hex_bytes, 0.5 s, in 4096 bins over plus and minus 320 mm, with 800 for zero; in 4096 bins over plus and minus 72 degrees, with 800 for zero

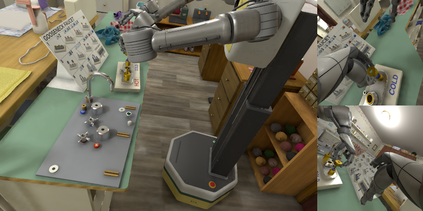R -132 448 1217, -40 79 -47, -52 -62 -59, 104, tips 9 -10 133, 25 112 135, 6 113 135, -11 113 131. L -110 516 1030, 0 100 0, 81 0 -59, 29, tips 15 -27 134, 26 -73 136, 7 -73 135, -11 -47 60. Base. Camera 1479, 8 66 75, 99 -12 0

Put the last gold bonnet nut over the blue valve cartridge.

7FF7FE7FF8008008000008008008008008008008008008008008008007F37FE801800800800DB28007FF806800800800800800800800800800800800800
